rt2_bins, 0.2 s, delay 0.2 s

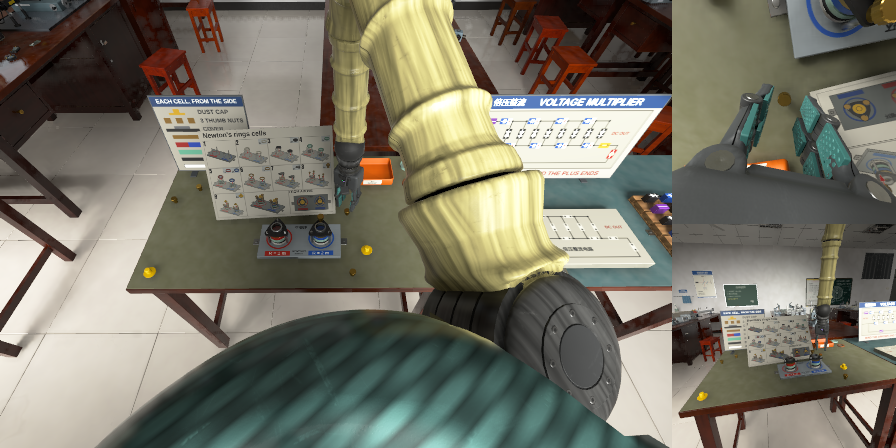R 608 -486 62, -1 0 -100, 91 41 -1, 36. Base. Head -38 54. Camera 108 -46 833, 47 -36 -81, -62 -79 0

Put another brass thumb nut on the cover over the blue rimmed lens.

0 128 128 121 128 128 128 172 128 128 128 128 128
